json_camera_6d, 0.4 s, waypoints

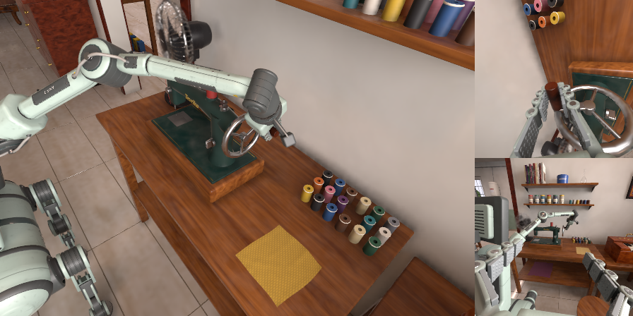R -603 119 202, 68 -43 59, 69 65 -32, 116. L 89 -72 721, 20 19 96, -67 75 -1, 21. Camera 682, 5 -71 -70
{"right": {"position": [-0.603, 0.119, 0.202], "rotation": [0.240, -0.627, -0.741, 0.692, 0.646, -0.323], "gripper": 0.116}, "left": {"position": [0.089, -0.072, 0.721], "rotation": [0.720, 0.638, -0.271, -0.665, 0.747, -0.009], "gripper": 0.021}}

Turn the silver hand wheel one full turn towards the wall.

{"right": {"position": [-0.602, 0.119, 0.203], "rotation": [0.241, -0.627, -0.740, 0.692, 0.646, -0.322], "gripper": 0.116}, "left": {"position": [0.096, -0.051, 0.752], "rotation": [0.717, 0.640, -0.277, -0.666, 0.746, 0.002], "gripper": 0.014}}
